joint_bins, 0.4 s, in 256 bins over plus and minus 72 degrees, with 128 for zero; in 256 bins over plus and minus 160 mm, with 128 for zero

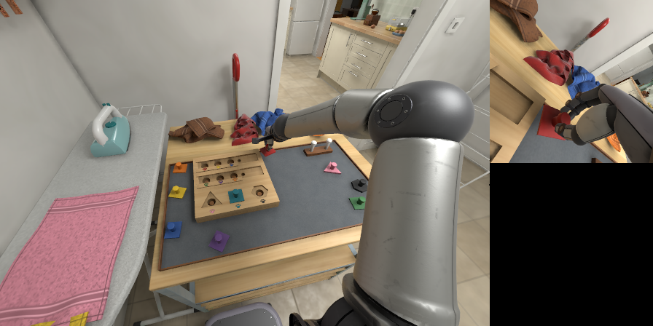R joints 139 21 10 92 -83 -17 69, 618 -219 946, 9 0 -100, 99 -14 9, 14, tips 13 25 104, 20 51 106, 5 51 105, -8 34 49. Torso joints 729. Base. Head -12 47. Camera 129 -18 1402, 67 -15 -73, -21 -98 0

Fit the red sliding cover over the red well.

127 101 131 129 130 115 170 0 128 128 128 128 128 128 128 128 128 128 129 127 127 128 128 128 128 128
